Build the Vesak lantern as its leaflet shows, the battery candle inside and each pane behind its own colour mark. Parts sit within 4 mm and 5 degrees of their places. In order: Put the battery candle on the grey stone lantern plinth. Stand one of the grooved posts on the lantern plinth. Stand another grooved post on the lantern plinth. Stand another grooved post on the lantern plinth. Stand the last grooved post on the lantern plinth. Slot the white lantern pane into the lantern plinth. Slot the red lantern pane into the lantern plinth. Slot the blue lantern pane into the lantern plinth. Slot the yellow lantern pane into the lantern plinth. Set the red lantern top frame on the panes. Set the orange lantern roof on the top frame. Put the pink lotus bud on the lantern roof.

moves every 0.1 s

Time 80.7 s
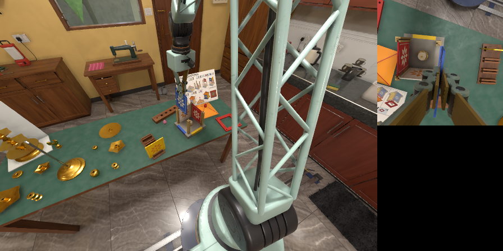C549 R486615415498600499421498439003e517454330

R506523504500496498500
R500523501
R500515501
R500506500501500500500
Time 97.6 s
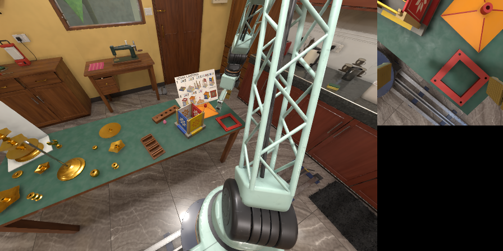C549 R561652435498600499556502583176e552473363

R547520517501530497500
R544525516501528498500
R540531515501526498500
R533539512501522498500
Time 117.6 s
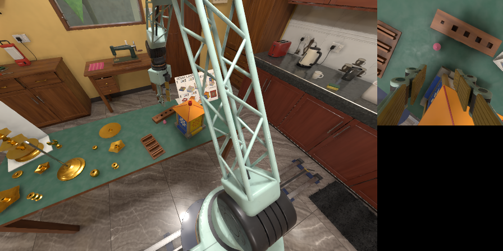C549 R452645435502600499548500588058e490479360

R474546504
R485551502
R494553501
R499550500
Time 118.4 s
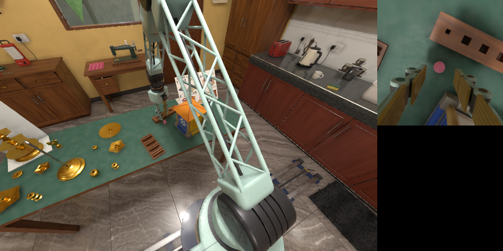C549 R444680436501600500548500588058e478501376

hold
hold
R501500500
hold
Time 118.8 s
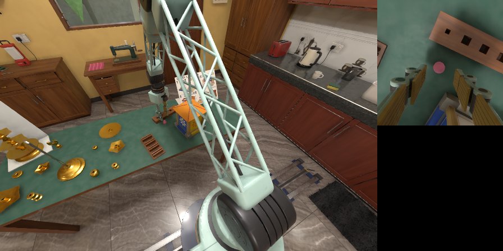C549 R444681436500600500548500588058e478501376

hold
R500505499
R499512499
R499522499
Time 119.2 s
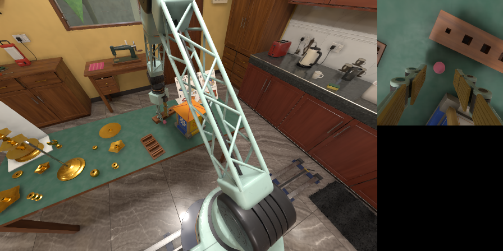C549 R444683436500600500548500588058e477502377

R500528499
R500527500
R500522500
R500515500
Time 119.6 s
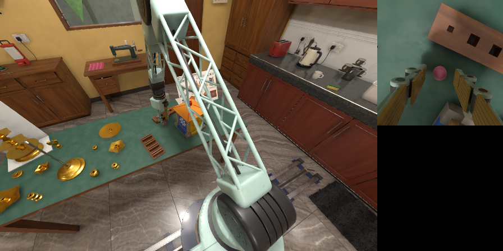C549 R444694436501600500548500588058e474510381

R500510499
R500504500
hold
R500500500
R500500500500500500460
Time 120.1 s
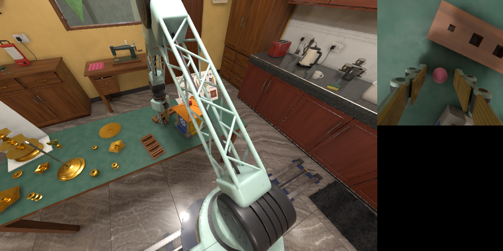C549 R444697436500600500548500588058e474511383

R500500500500500500460
R500500500500500500460
R500500500500500500460
R500500500500500500460
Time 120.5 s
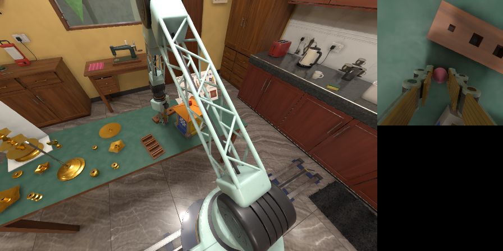C549 R444697436500600500548500588028e474511382

R500500500500500500470
hold
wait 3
R500492500
R500481500
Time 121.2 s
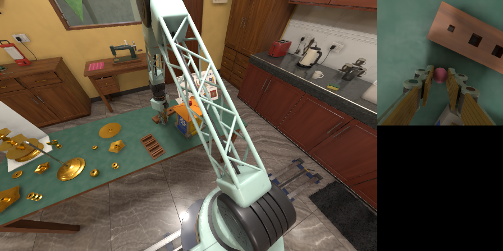C549 R444695436500600500548499588027e474511382

R500465500
R500454500
R500447499
R500446500
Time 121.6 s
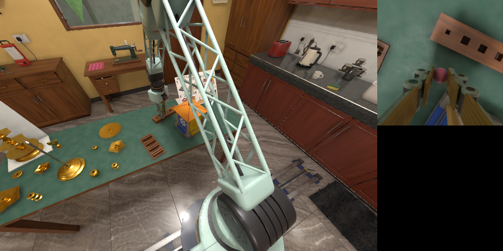C549 R444675436500600502548499588027e479498374

R501446500
R503445500
R507446499
R511447499
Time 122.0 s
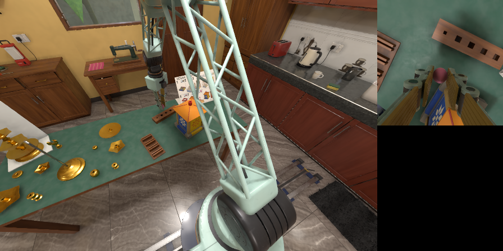C549 R446651435500600501548499588027e486484363

R519450498
R527454497
R536461496
R543467495
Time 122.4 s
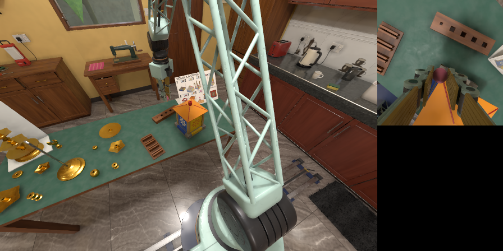C549 R459632434499600501548499588027e497472353

R548475494
R551480494
R553484494
R553486494
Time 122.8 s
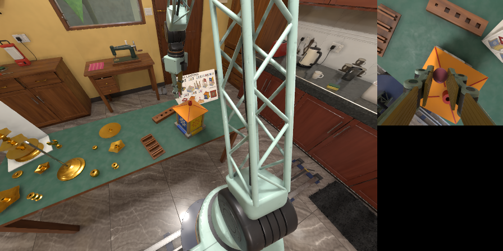C549 R481623432499600501548500588027e510464346

R551488494
R545492494
R533502496
R519511498
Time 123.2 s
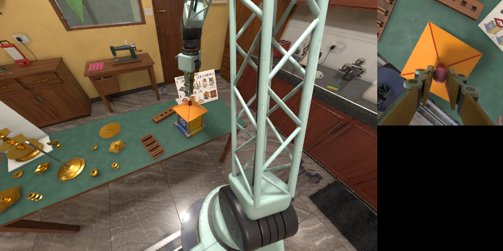C549 R497622430499600501548500588027e520460342

R508516500
R502513500
R500508500
hold
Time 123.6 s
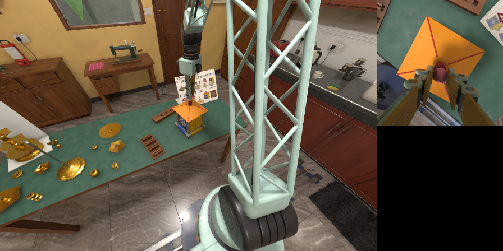C549 R499626430501600500548500588027e520462345

hold
hold
hold
R499502500
R499505500
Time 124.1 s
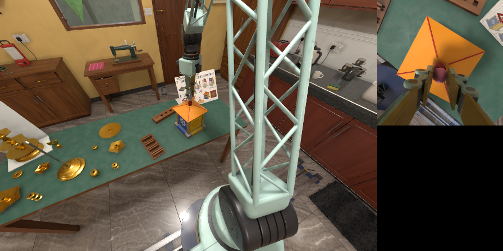C549 R498627430500600500548500588027e520462345

R499506500
R500505500
R500505499
R500506499
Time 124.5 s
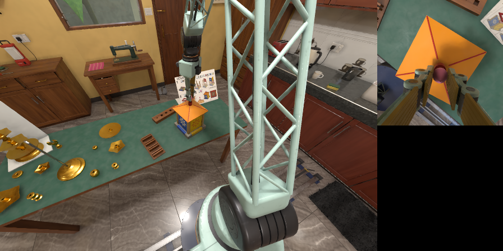C549 R498629430500600500548500588027e519463347

R500506500
R500506500
R500506500
R500506500
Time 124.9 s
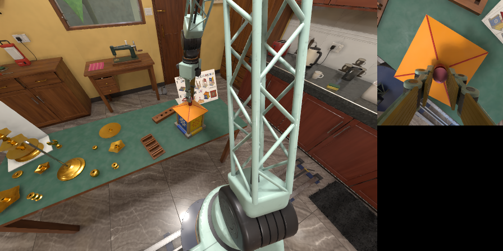C549 R498632430500600500548500588027e519464348

R500505500
R500505500
R500505500
hold
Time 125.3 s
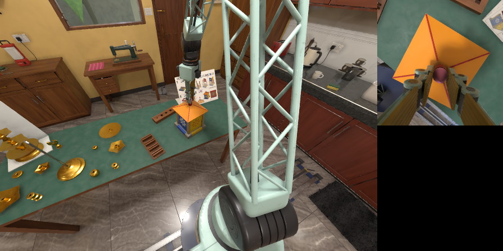C549 R498634430500600500548500588028e519465350

R500500500
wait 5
R500500500500500500526
hold
hold
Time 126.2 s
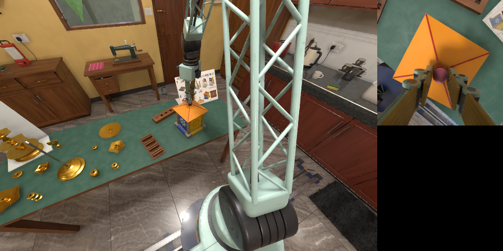C549 R498634430500600500548500588037e519465350

hold
hold
hold
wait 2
R500494500
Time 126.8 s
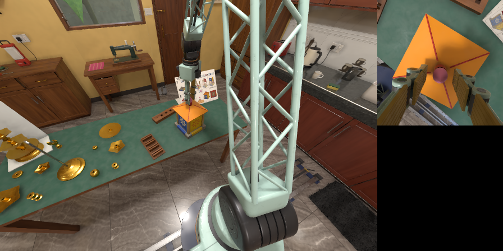C549 R498634430500600500548500588054e519465350

R500487500
R500475500
R500466499
R501459496
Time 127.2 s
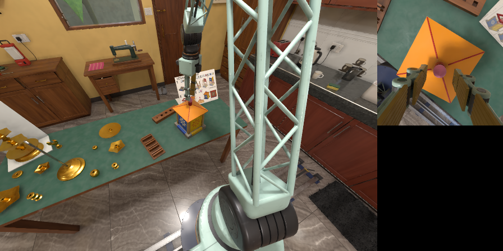C549 R498624429500600501548499588054e520461343

R502458492
R503464488
R503472485
R503483487
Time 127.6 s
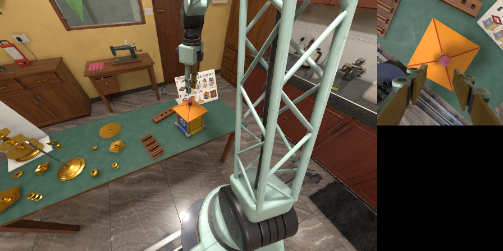C549 R500608425500600501548499588054e523454331

R502491491
R501497496
hold
hold
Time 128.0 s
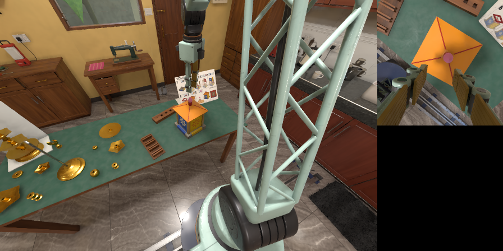C549 R500605422500600501548499588054e524453328

hold
hold
hold
hold
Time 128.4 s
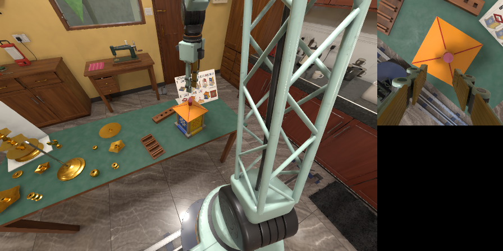C549 R500605422500600500548500588054e524453329

hold
hold
hold
hold
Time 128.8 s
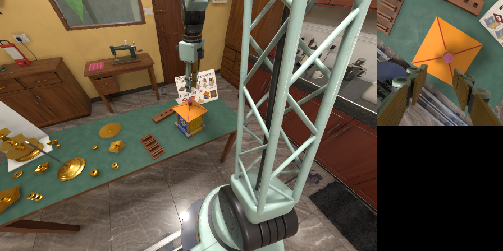C549 R500606422500600500548500588054e524453329

done
